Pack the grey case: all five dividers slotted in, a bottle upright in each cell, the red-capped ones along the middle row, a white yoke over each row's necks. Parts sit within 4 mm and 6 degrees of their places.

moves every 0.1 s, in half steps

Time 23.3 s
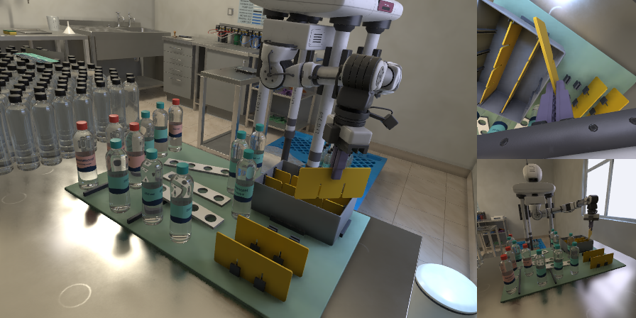C525 R565579408499600500523500403002e611534485

R520502524500464500500e520492526
R519504528500464500500e521496529
R519506530502464501500e519496528
R516506533502464501500
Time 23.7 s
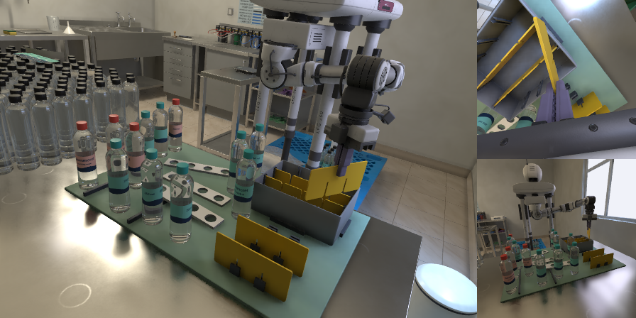C525 R569580414499600500549500413002e615532491

R511508536500464500500
R510508538500464500500
R510510540500464500500
R505510541502466501500e519498535
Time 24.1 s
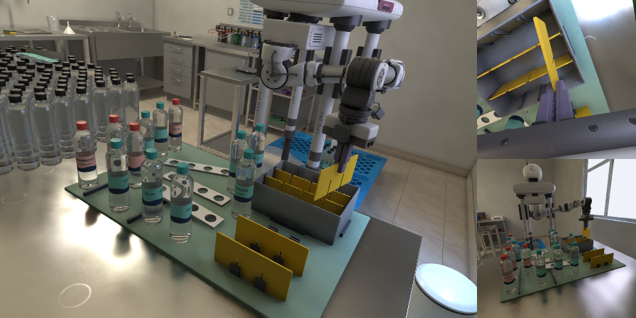C525 R571582422499600499571500430002e620533498

R504508538502470501500e516494532
R502506530500476500500e511492526
R500506521500484500500e508498517
hold
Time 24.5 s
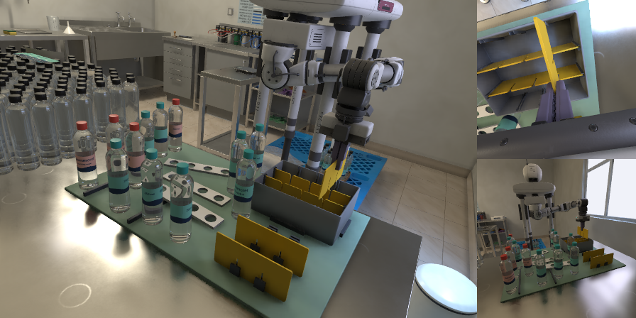C525 R572584429499600500583501444002e622532504

R501500502
hold
hold
R500510500
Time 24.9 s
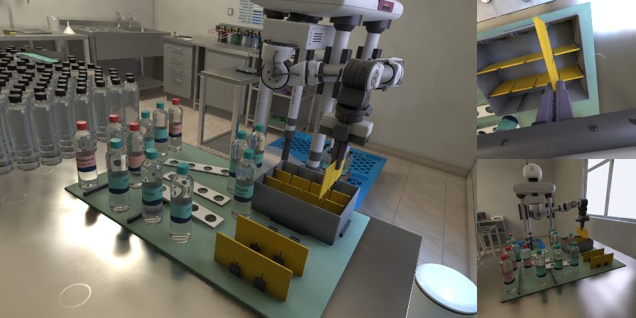C525 R572584429499600500583501444002e622532504

R500520500
R500528500
R500532500
R500532500
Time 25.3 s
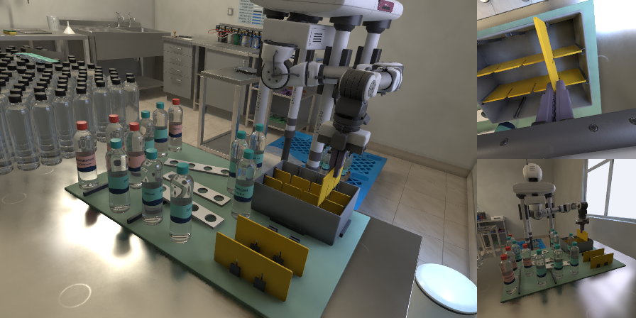C525 R572590429499600500583501444002e623535504

R500534500
R500544500e502514501
R500552500
R500558500
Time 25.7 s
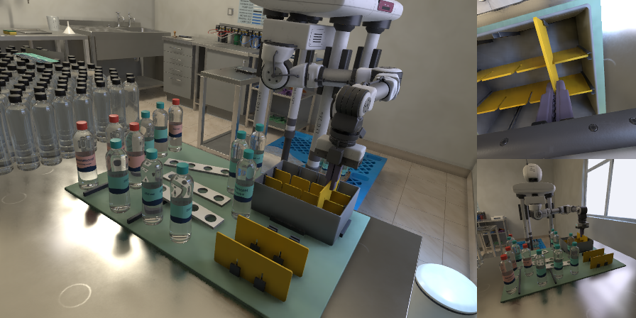C525 R572600429499600500583501444002e623539504

R500560500
R500548500
R500530500500500500526
R500514500
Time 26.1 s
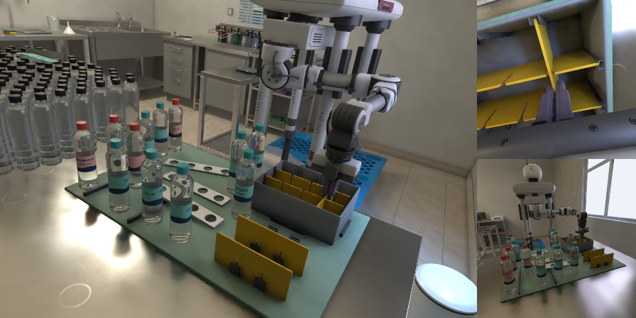C525 R572609429499600500583501444002e624545503

hold
hold
hold
hold
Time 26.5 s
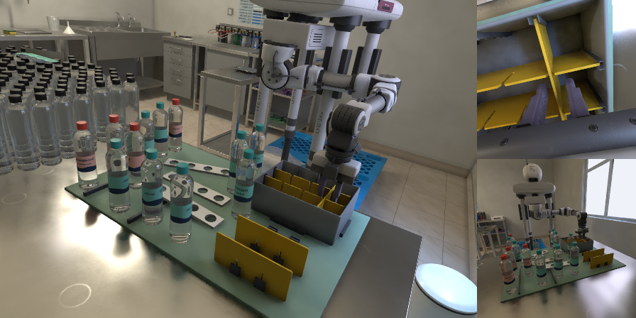C525 R572610429499600500583501444028e624545503

hold
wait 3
R500484500
R499468498e497478497
R495452495500504500500e495468495
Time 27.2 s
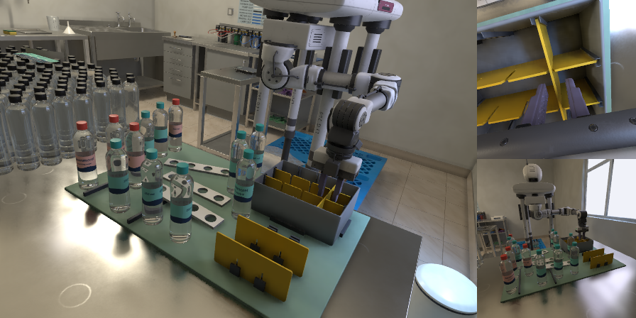C525 R572606429499600500583501444028e623543503

R491442489500512500500
R481454480500522500500
R472474473500528500500
R469484469500532500500
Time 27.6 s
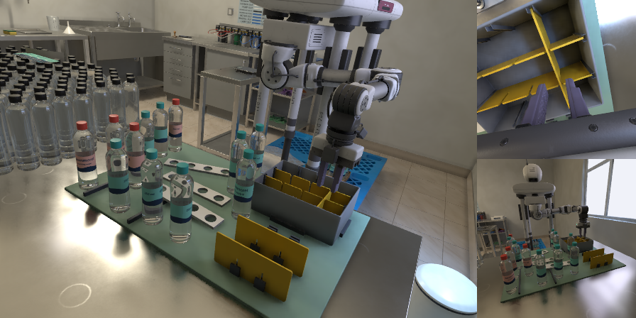C525 R568597425499600500574501433028e621539498

R468486466500536500500
R466490466500536500500
R466492466500536500500e473494461
R466494466500536500500e473492463
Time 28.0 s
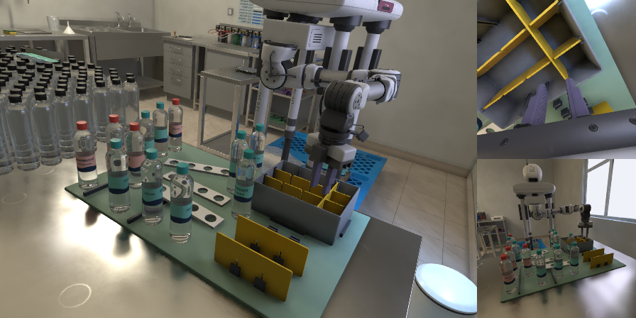C525 R561594418499600500553501415028e615539490

R467494468500536500500
R467494468500534500500
R466496466500534500500
R466500466498536499500
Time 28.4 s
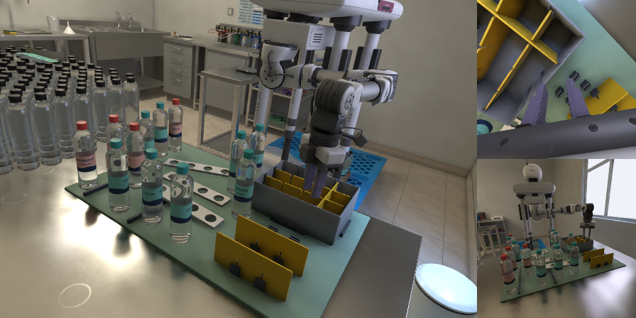C525 R553593410499600501528501404028e609539481

R468502466498536499500
R468502466500536500500
R466504466500536500500e467500470
R466506466500534500500e466498472
